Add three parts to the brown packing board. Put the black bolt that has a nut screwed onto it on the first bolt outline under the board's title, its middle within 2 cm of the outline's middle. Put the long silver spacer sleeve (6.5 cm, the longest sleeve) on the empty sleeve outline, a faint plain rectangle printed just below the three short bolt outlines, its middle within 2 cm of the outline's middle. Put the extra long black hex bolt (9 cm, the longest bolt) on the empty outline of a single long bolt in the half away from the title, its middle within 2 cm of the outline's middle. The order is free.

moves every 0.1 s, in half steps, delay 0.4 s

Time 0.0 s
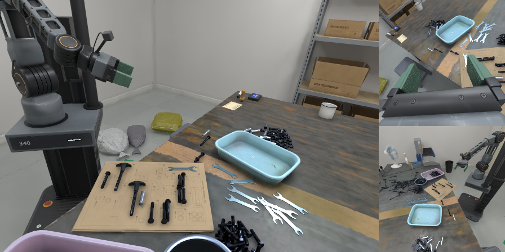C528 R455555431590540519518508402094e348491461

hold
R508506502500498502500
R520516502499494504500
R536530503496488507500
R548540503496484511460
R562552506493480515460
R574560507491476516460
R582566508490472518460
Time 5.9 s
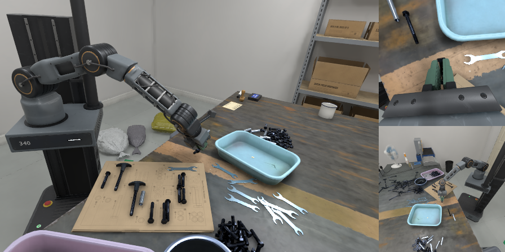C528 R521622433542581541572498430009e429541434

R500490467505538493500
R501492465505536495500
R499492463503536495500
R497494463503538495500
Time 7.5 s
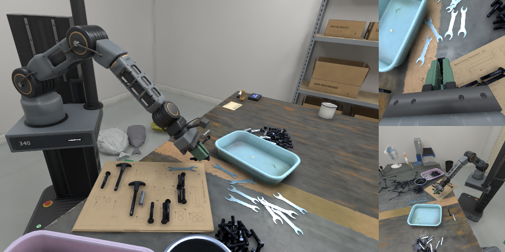C528 R520616403569570479469502405009e422528434

R493502462506538499500
R493500464506538499500
R493502464506538499500
R492504466508538502500
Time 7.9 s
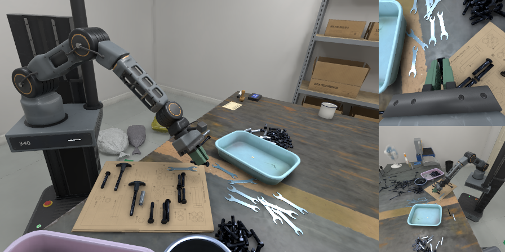C528 R518616396560570463444503417009e423529435

R494504466508536500500
R494506468510536500500
R492508468513536498500
R492510468513536498500
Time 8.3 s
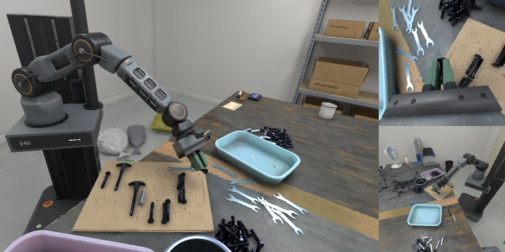C528 R517616388548573451423507436009e425533434

R492512468515536499500
R494514470515534499500
R495514475515530499500
R496514481513526496500
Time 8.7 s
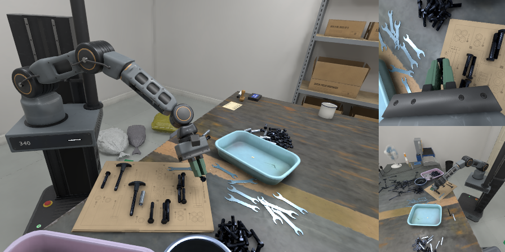C528 R516618381534577446409512459009e427539432

R495512485511520496500
R496510487511516498500
R498506491508510500500
R499506496504506499500
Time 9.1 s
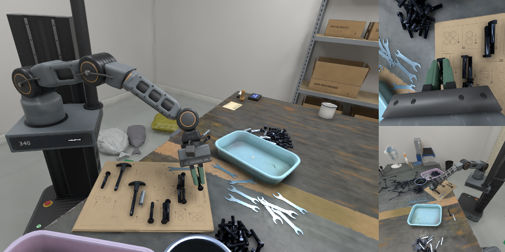C528 R515621375522582447403515484009e429548429

hold
hold
hold
R500508500
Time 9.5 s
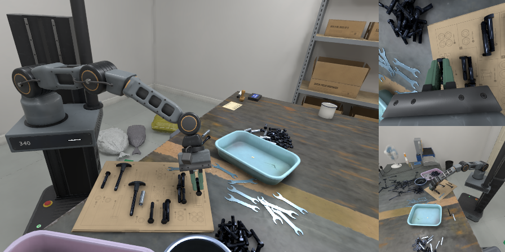C528 R514623373517585451402517495009e430554427

R498520500
R498528498502500500500
R498528498
R498526498
R498524500
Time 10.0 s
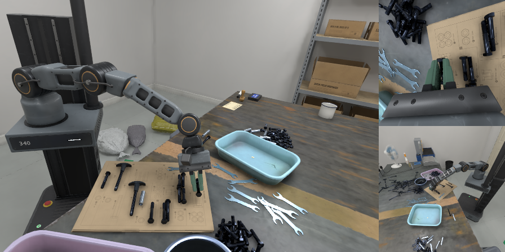C528 R514625373517585451402518496009e430555427

R498518500
R498512500
R500506500
hold
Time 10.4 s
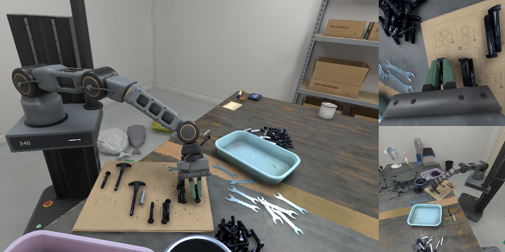C528 R514631372517586452402518496009e430559426

hold
R500500500500500502510
R500500500500500502508
R500500500500500500500
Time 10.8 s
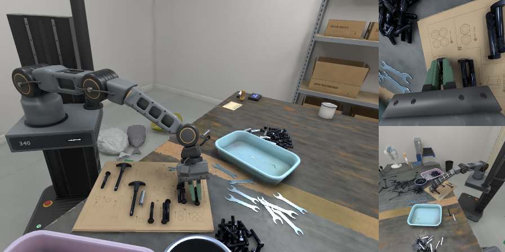C528 R513633372517586452402518496009e431561426

hold
hold
hold
hold
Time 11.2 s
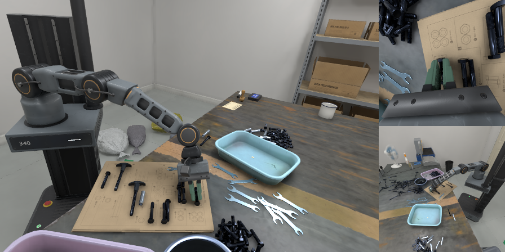C528 R513633372517586452401517496009e431562426

hold
hold
hold
R500490500
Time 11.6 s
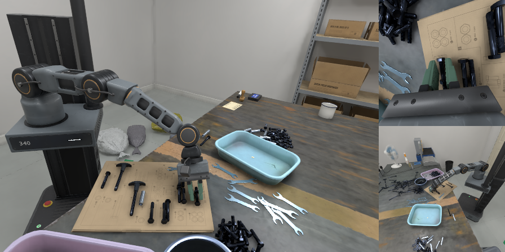C528 R513633372517586452402517496017e431561426

R500478502
R501462504496496499500
R502452509492492498500
R504452519488484500500
R506456530486476499519
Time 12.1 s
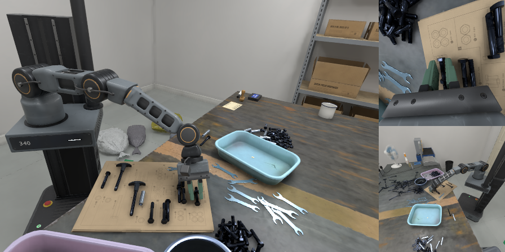C528 R514632372517586452402517496017e431561426

R510466541484470501500
R511474549484468501500
R511482555486466499500
R511484555488464500500
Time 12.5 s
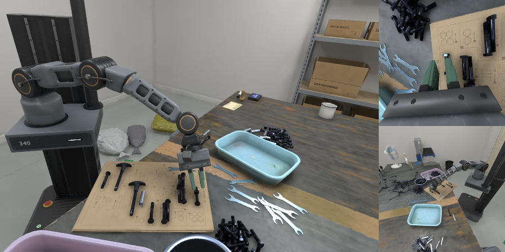C528 R514622375522582448402517486017e430551428

R513488558490464500500
R513492558490464498500
R513494560492464498500
R513494560492462498500
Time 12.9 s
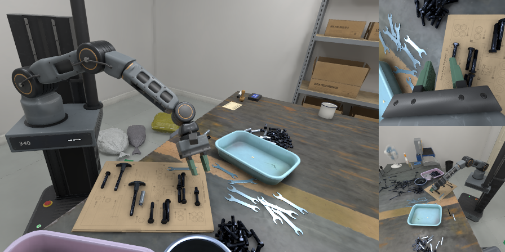C528 R517617386535576446409514461036e427539434

R513494560494462499500
R511496559496462499500
R513496560496462497500
R512498562496462497500
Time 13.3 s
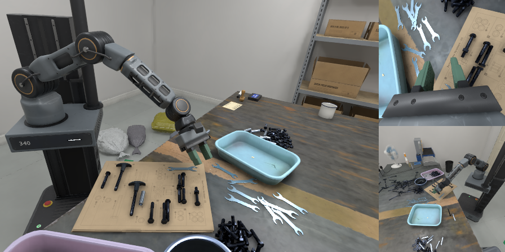C528 R519615398550572452423512437036e425533438

R510498563498462500500
R510498561498462500500
R510498563500462500500
R510500563500462500500
